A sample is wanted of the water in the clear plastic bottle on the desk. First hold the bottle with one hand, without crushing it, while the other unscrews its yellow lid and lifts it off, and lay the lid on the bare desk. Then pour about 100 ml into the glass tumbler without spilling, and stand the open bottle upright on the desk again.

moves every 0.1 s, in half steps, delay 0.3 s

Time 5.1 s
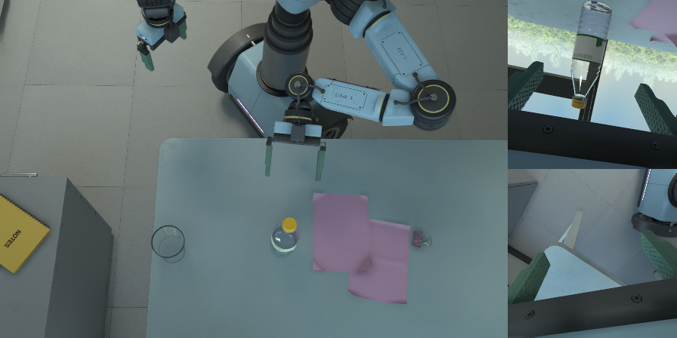C568 R455763436500600500565500576110e452703511 L533779358491536407600499490110e608743389

L497506490500500498482
L496516476
L492528455
L489534441
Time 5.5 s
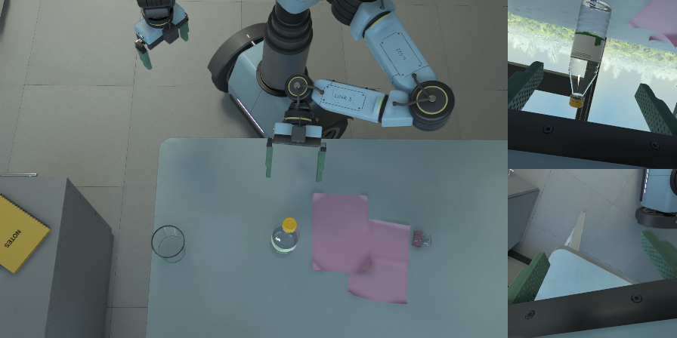C568 R455763436500600500570500571110e452703511 L533780358492534406600501491110e608743389

L488538435
L488538437
L491528451500500500500
L495518469
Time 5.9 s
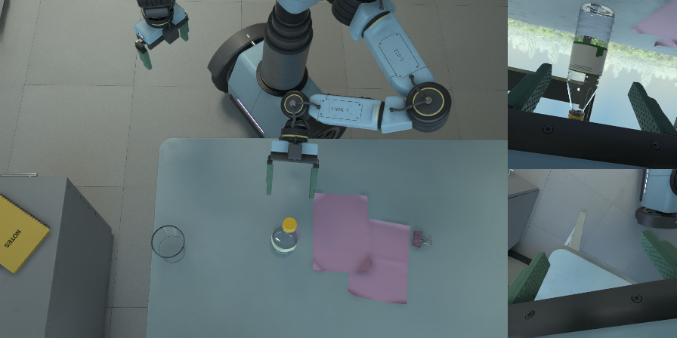C568 R455763436500600500570500571110e452703511 L531786347492534406600500492092e606744388

L497508486
L498502496
hold
hold
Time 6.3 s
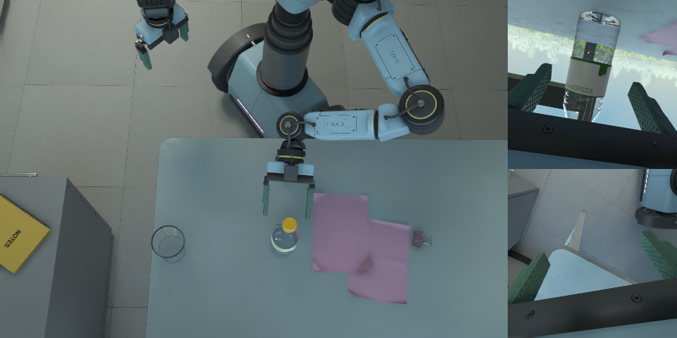C568 R455763436500600500570500571110e452703511 L529791338493534406600499492092e603744386

L501504490500500500494
L498506476
L496512457
L497514445
L497514442
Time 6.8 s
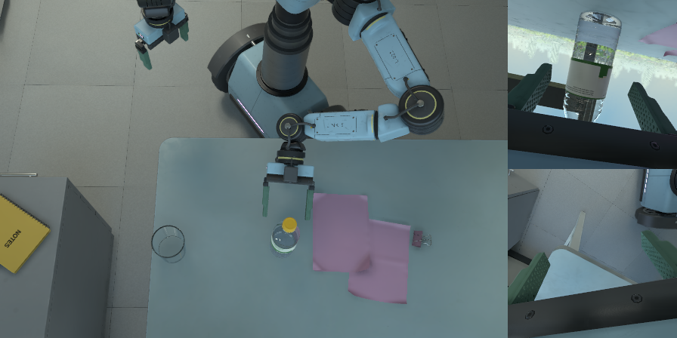C568 R455763436500600500570500571110e452703511 L529792337492534406600500492089e602744386

L497510447
L498504462
L498502478
L499500490
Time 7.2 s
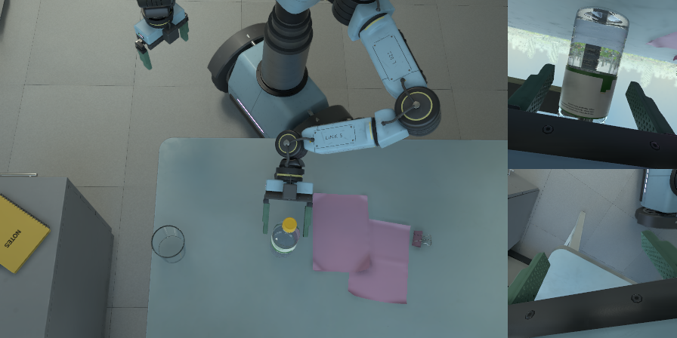C568 R455763436500600500570500571110e452703511 L528794326492534406600499492086e600744385

hold
hold
hold
L502500500500500500473
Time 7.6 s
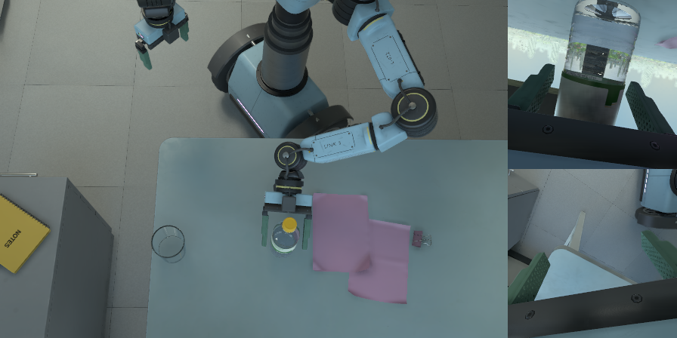C568 R455763436500600500570500571110e452703511 L528795320492534406600499492086e598744385

hold
L500500500
hold
hold
hold
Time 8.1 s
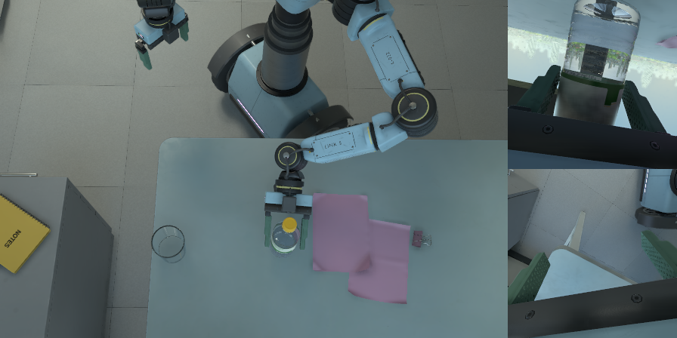C568 R455763436500600500570500571110e452703511 L528795320492534406600499492066e599744385

hold
hold
L500496500
L500490500
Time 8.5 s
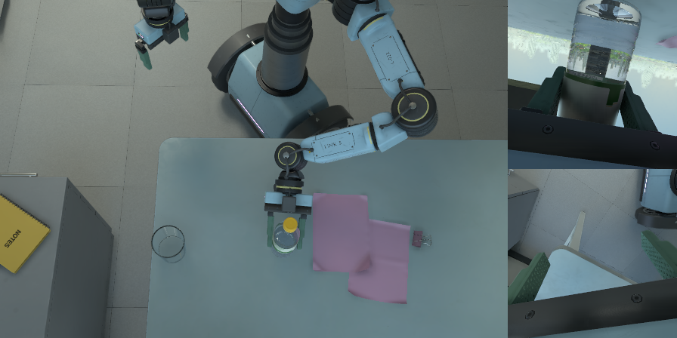C568 R455763436500600500570500571110e452703511 L528795320492534406600499492060e598744385

L500480500
L500470500
L498468500
L498468500
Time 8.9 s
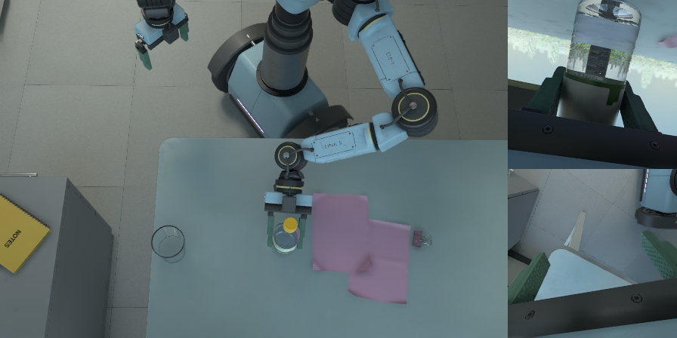C568 R455763436500600500570500571110e452703511 L528794320492535406600499492060e599744385

L500476500
L500484500
L500492500
hold
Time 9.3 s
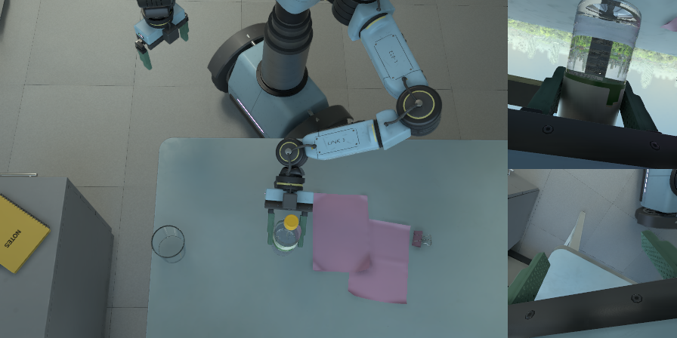C568 R455763436500600500570500571110e452703511 L528788320492535406600499492060e601743386

hold
R504490496498500500460 L491498511498504500500
R509476491496500500460 L482496522496508500500
R514460481492502501460 L469494535494512499500
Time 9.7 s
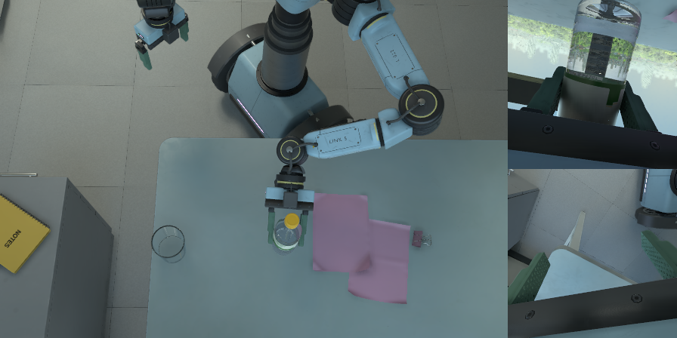C568 R455763436500600500570500571110e452703511 L528786320492534406600499492060e601743386

R521446470488502503471 L455494550492518497500
R530436459484504502500 L442494563488524497500
R539434449480504502500 L433494572486528497500
R548448438476504502500 L428492578488530497500
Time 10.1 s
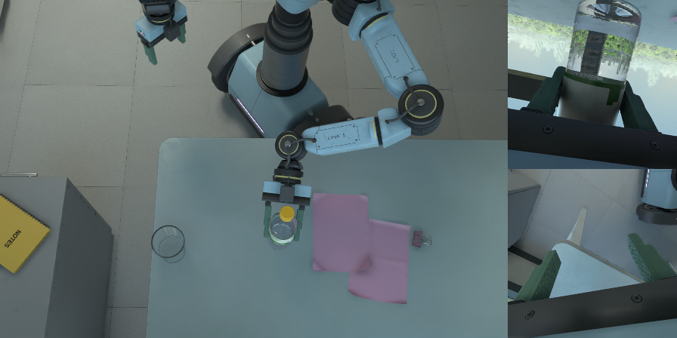C568 R457758434500600497571503571074e454701510 L524786324487532406599499486060e601743386

R551464430474506504500 L430492578488530497500e469494487
R549478432472506503500 L430494578486530497500
R544488440474506502500 L430492578486530497500
R532496457482504500500 L432494580488530497500
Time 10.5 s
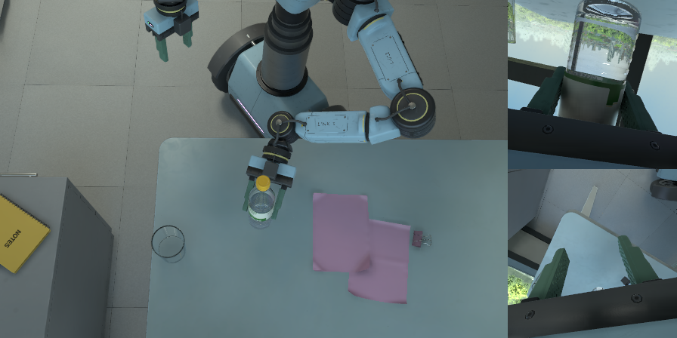C568 R465745423497598483572514568060e462697507 L510785340470525408594494467060e597744384

R521498472488502501500 L432492578488530497500
R509500487 L430494578486528497500e445500489
L430492580486528497500e439494490
R500500500 L432492580488530497500e438498496
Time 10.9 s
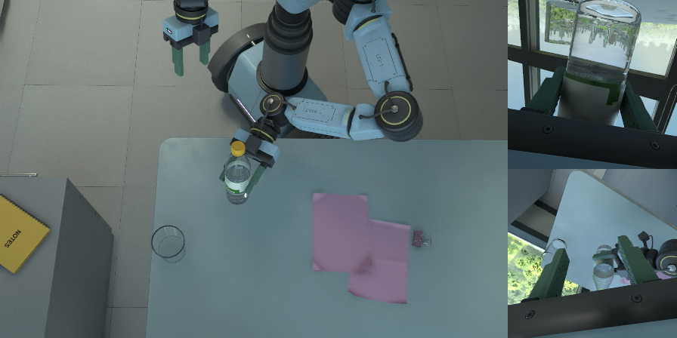C568 R474742410494594466575527561060e468696503 L495783357450517415584488448060e588744382

L434494578488530497500e446502497
L439496571488526497500e446504499
L448496561490522497500e450500501
L464496545492516497500
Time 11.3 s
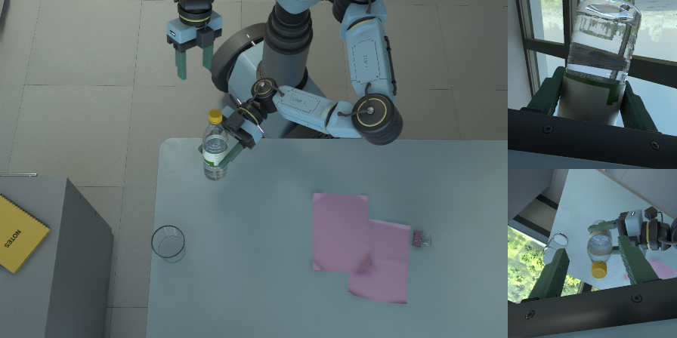C568 R475742408494593463575529560060e469696502 L481782375433510427571480432060e575744380

L479498528496510500500
L491498513498506500500
hold
L500498500
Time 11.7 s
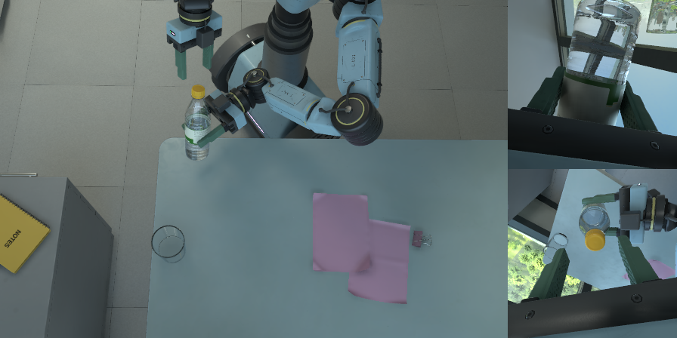C568 R475742408494593463575529560060e469696502 L470781388422507438558473423060e565744380

hold
R500502500500500500488
R500508498 L500498500
R503518494500502502500
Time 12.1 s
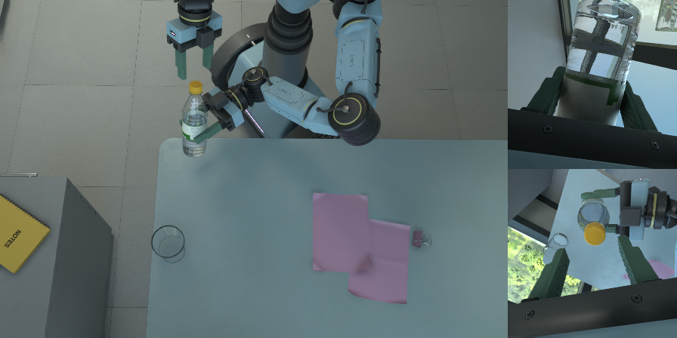C568 R475742408494593463575528560060e469696502 L468781390420507440556473422060e564744380

R503530488
R503540484498502500500
R499540484498502500500
R499536486
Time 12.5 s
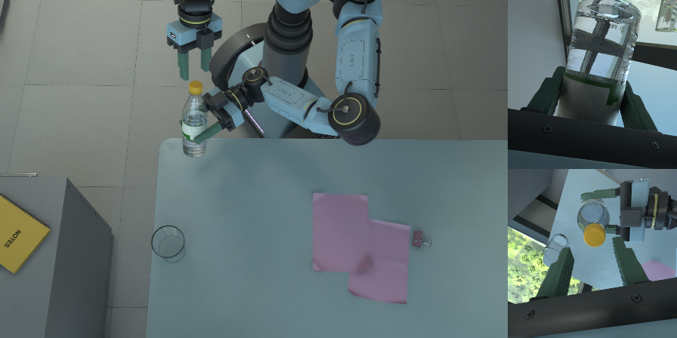C568 R475744408493593463575529559048e469697502 L468781390420507440556473422060e564744380

R501526490
R501514494
R500506498
hold
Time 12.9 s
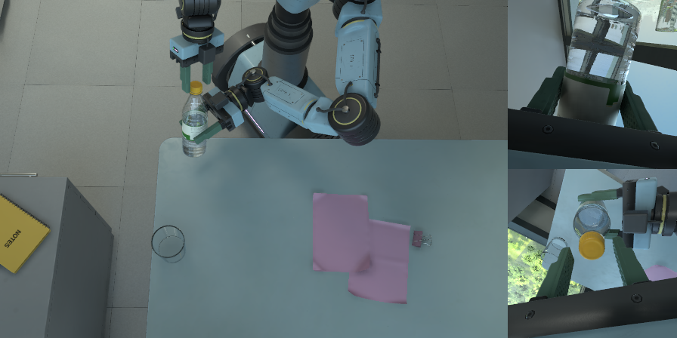C568 R475752404493593463576529558048e469701499 L468781390420507440556473422060e564744380

R500500500
hold
hold
R500498502500502500500
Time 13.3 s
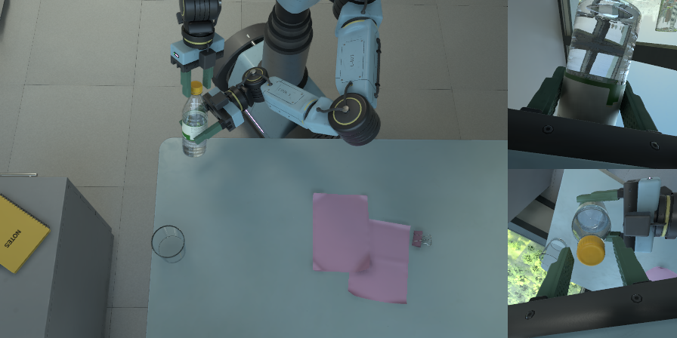C568 R476754403493593463576529558048e469702498 L468781390420507440556473422060e564744380

R500496502
R498496502
R498496502502500500500
hold
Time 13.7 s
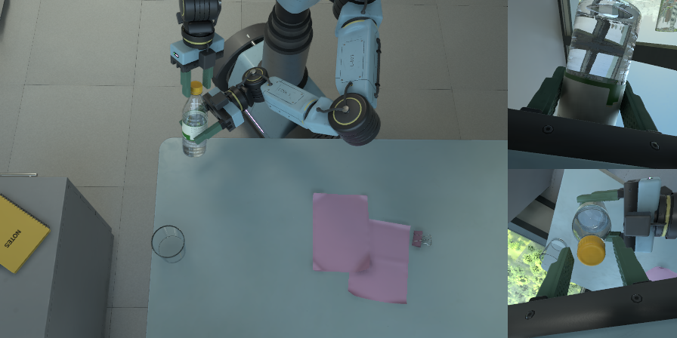C568 R475754404493593463576529558048e469702498 L468781390420507440556473422060e564744380

hold
hold
R500500500500500500497
hold
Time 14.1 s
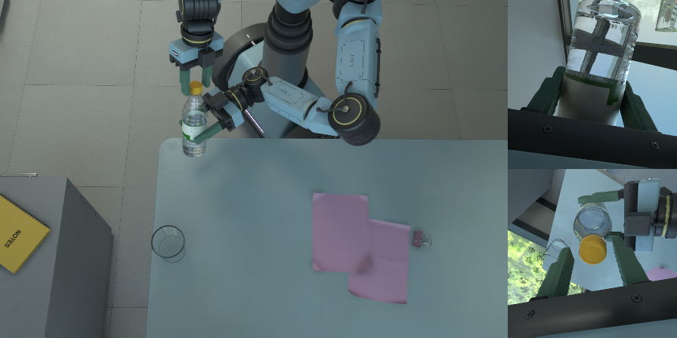C568 R475753404492593464576529558048e469702498 L468781390420507440556473422060e564744380

R500500500500500500497
hold
R500500500500500500497
hold
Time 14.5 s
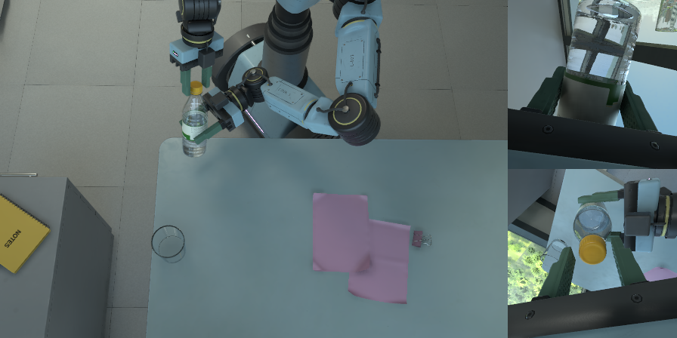C568 R475753404492593464576529558045e469702498 L468781390420507440556473422060e564744380

R500500500500500500497
hold
R502500502500500500497
hold
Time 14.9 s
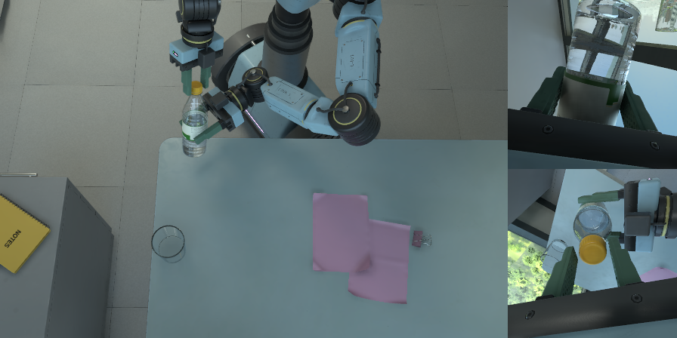C568 R475753404492593464576529558039e469702498 L468781390420507440556473422060e564744380

R500498500498500500497
hold
R500498500500500500497
hold
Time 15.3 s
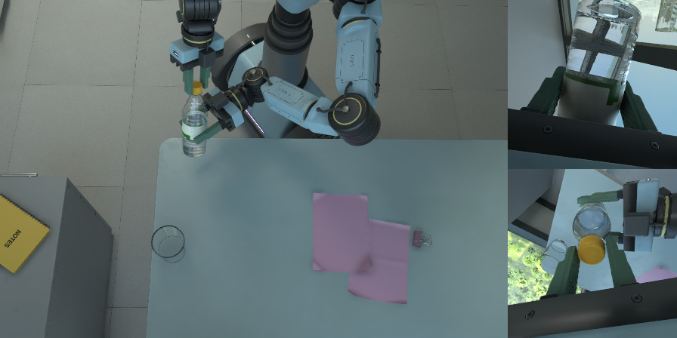C568 R475753404492593464576529558033e469702498 L468781390420507440556473422060e564744380

R500500500
hold
R500500500500498502500
R500500500501484508500
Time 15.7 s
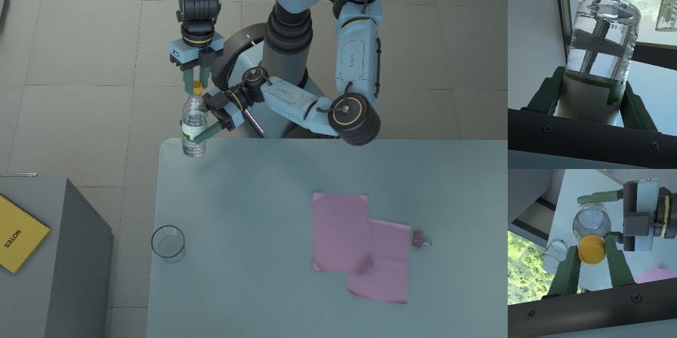C568 R475753404492593464576529558030e469702498 L468781390420507440556473422060e564744380

R500500500503466514500
R498500500504444522500
R498498500505426531500
R500498500507412535500
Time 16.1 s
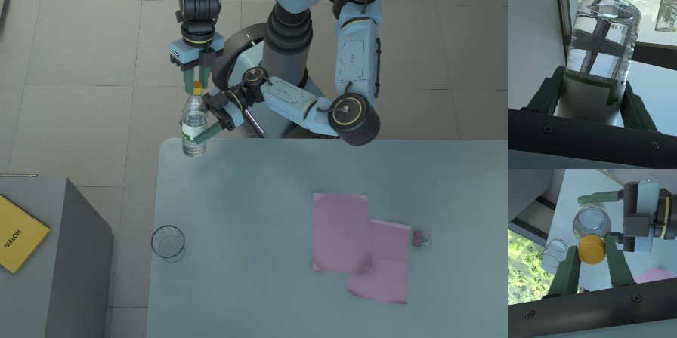C568 R475753404492593464573530561030e469702498 L468781390421507440557473422060e564744380

R500498500506404539500
R500498500506400541500
R500498500506400539500
R500498498506400539500
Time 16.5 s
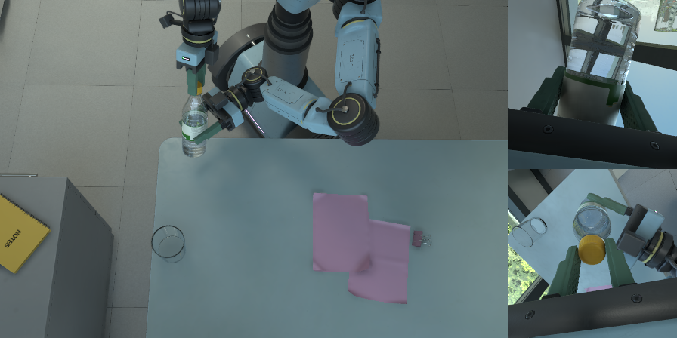C568 R475753404492593464527537589030e468704498 L468781390421507439557473422060e564744380

R500498498506402541500
R500498500506402539500
R500498500506402539500
R500498498506402539500
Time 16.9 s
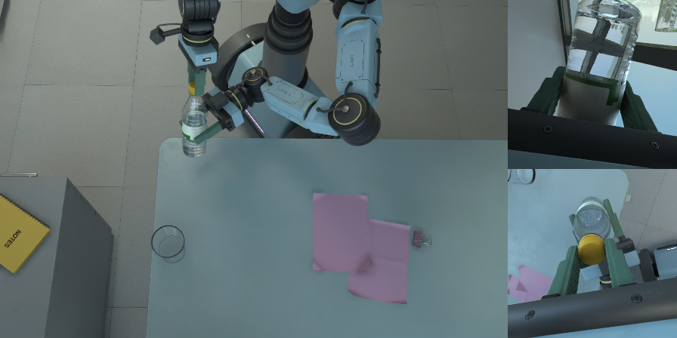C568 R475753404493593464450528582030e466706497 L468781390420507440557473422060e564744380

R502498498506402539500
R502498498506400539500
R502498498506400539500
R502498498506400539500
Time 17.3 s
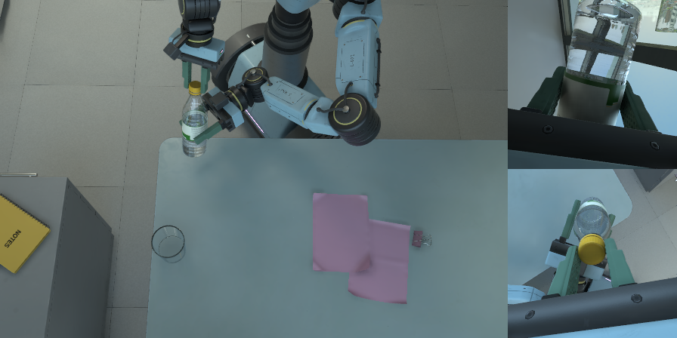C568 R475753404492593464404502526030e465708497 L468781390420507440557474422060e564744380

R502498500506402539500
R502498500506402539500
R502498500506400539500
R502498498506400539500
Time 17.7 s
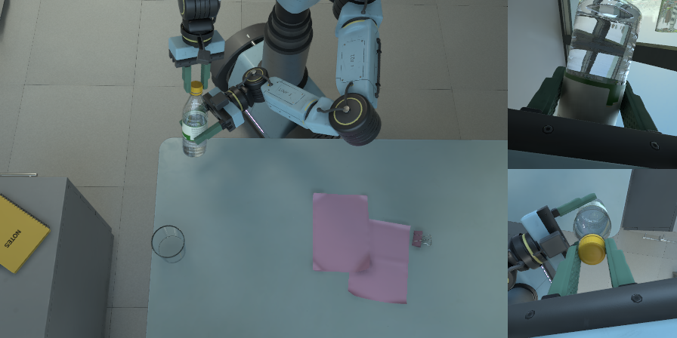C568 R475753404492593464415475454030e464710496 L468781390420506440557474422060e565744380

R502498498506402539500
R502498500506400539500
R502498500506400539500
R502498500506400539500
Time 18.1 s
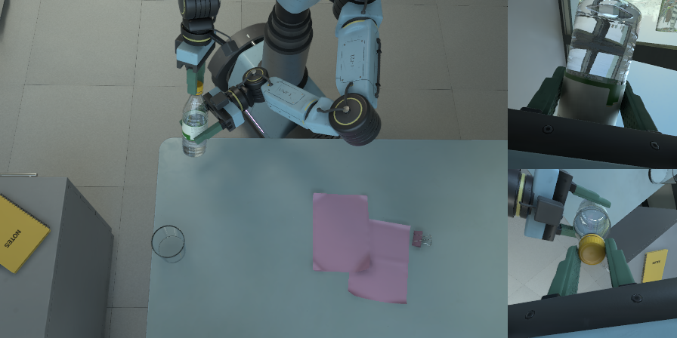C568 R475753404492593464477463410030e463712496 L468781390420506440557474422060e565744380

R502498500506404539500
R502496500507410537500
R502496500507420531500
R500498500506436525500
